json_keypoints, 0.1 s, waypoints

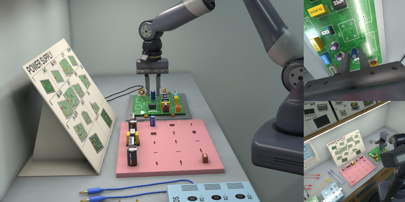R 567 38 40, 0 0 -100, 85 52 0, 24. Camera -205 1293 453, 50 -81 -29, -85 -52 -3
{"arm": {"points": [566.4, 37.6, 160.5, 548.0, 26.8, 40.4, 585.1, 49.5, 40.6]}}

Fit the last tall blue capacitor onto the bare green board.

{"arm": {"points": [561.1, 46.0, 180.5, 542.7, 35.5, 60.4, 579.9, 58.0, 60.6]}}
